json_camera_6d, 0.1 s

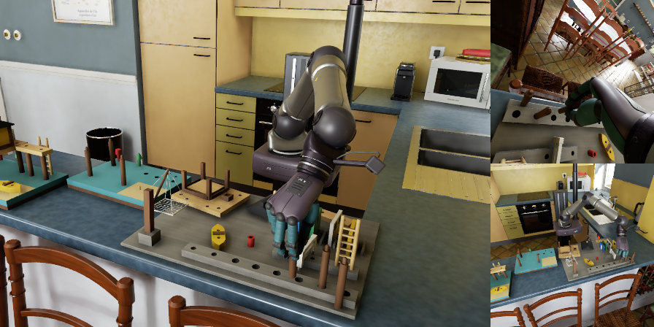R 89 157 710, -3 93 36, -69 24 -68, 4, tips 15 36 124, 23 54 125, 7 57 126, -9 40 58, -21 40 53. Base. Camera 496, 3 -93 -36
{"arm": {"position": [0.089, 0.157, 0.710], "rotation": [0.722, 0.272, -0.636, -0.691, 0.243, -0.681], "gripper": 0.004, "thumb": [0.015, 0.036, 0.124], "index": [0.023, 0.054, 0.125], "middle": [0.007, 0.057, 0.126], "ring": [-0.009, 0.040, 0.058], "little": [-0.021, 0.040, 0.053]}, "base": [0.000, 0.000, 0.000]}

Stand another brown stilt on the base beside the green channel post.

{"arm": {"position": [0.054, 0.120, 0.743], "rotation": [0.716, 0.275, -0.642, -0.697, 0.241, -0.675], "gripper": 0.000, "thumb": [0.016, 0.049, 0.120], "index": [0.023, 0.050, 0.123], "middle": [0.006, 0.049, 0.122], "ring": [-0.010, 0.041, 0.057], "little": [-0.021, 0.041, 0.052]}, "base": [0.000, 0.000, 0.000]}
